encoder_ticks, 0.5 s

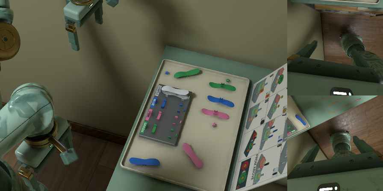R joints 137 9 -95 89 -94 112 -138, 449 16 277, 0 0 -100, 0 -100 0, 110. L joints 49 140 -22 131 164 -97 42, 282 411 263, 0 0 -100, 0 -100 0, 110. Torso joints 215. Base. Camera 839 -285 1096, -29 54 -79, 88 47 0
3609,2148,969,3055,983,3319,482,110,2602,3637,1800,3537,3912,945,2522,110,215,0,0,2048

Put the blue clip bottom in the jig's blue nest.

3609,2147,969,3055,984,3319,483,110,2600,3637,1802,3537,3913,946,2523,110,215,7,40,1918
